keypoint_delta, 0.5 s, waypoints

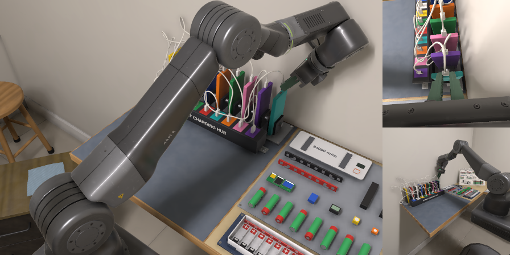R 263 645 883, -46 82 35, 61 0 79, 11. Base. Camera 836, -1 67 74, 100 2 0

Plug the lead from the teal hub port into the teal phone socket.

R499505501503500503497500495 B500500500
